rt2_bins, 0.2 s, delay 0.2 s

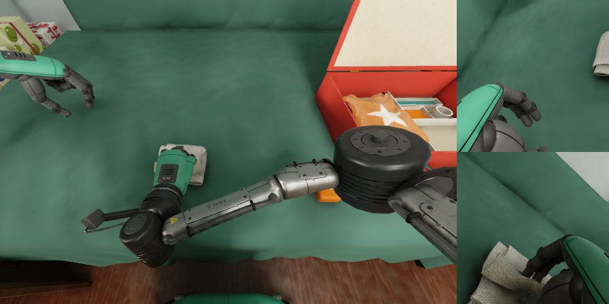R 518 127 36, 48 0 -88, 88 -1 48, 14, tips 16 33 124, 24 61 125, 6 62 125, -10 40 62, -22 39 56. L 618 359 148, 0 0 -100, -69 73 0, 34, tips 15 -23 125, 24 -71 125, 7 -72 126, -10 -40 66, -22 -39 59. Base. Head 0 27. Camera 295 0 436, 56 0 -83, 0 -100 0

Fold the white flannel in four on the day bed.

0 125 128 129 128 140 130 187 128 127 128 128 129 128 128 129 128 128 128 129 128 128 129 128 128 128 128 128 128 166 128 128 128 128 128 128 128 128 128 128 128 128 128 128 128 128 128 128 128 128
